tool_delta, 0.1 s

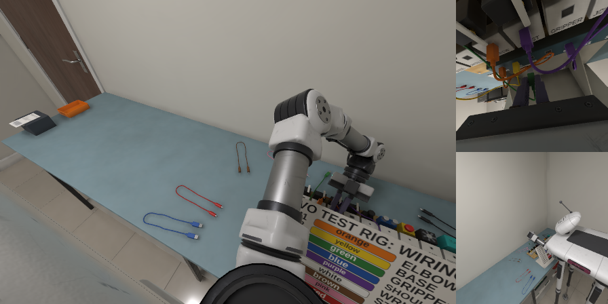R 346 548 268, -44 68 -59, 80 -1 -61, 13. Base. Camera 643, 0 71 71, 100 0 0

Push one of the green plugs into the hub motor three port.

R505501512485496488487 B500500500
